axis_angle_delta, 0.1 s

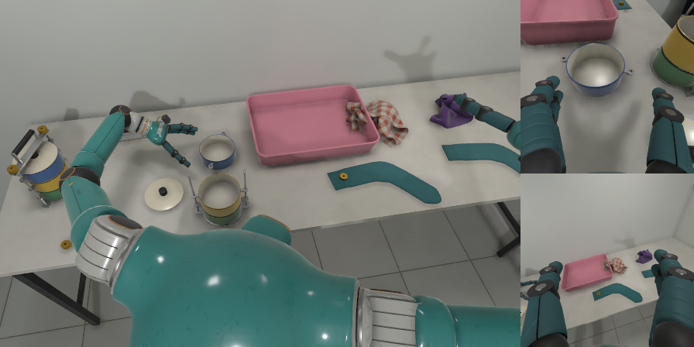R 386 -374 573, 93 22 -29, 20 -98 -9, 126, tips 0 -75 146, 12 74 147, -12 74 147. L 528 355 84, 19 -80 -57, -97 -23 0, 126, tips 0 75 146, 12 -74 146, -12 -74 147. Base. Camera -162 -80 987, 57 15 -81, 26 -97 0

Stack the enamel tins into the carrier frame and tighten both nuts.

right position: 0.0 -0.1 0.0
left position: 0.0 -0.1 0.0; rotation: 0.54 -0.66 0.52 0.1; index: 0.0 0.1 0.0
base: 0.2 1.7 -2.1
